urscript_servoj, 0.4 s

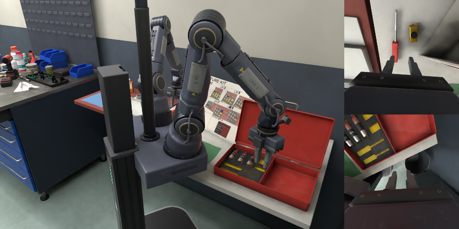R joints 28 -2 -10 128 -24 43 -31, 252 -390 183, 0 0 -100, 16 -99 0, 26. L joints 34 29 -10 115 -20 34 5, 287 418 59, -14 -9 -99, 50 -87 1, 38. Torso joints 583. Base. Camera -328 -930 741, 36 82 -45, 91 -41 -2
servoj([0.4850, -0.0286, -0.1688, 2.2412, -0.4122, 0.7526, -0.5349]) # right
rq_move(194) # right
servoj([0.5910, 0.4991, -0.1810, 2.0032, -0.3554, 0.6017, 0.0915]) # left
rq_move(166) # left
set_torso([0.583])
set_base([0.000, 0.000, 0.0000])

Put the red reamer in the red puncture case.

servoj([0.4847, -0.0289, -0.1683, 2.2416, -0.4137, 0.7524, -0.5331]) # right
servoj([0.6487, 0.5235, -0.1735, 1.9320, -0.3383, 0.6385, 0.0204]) # left
set_base([0.000, 0.000, -0.0001])
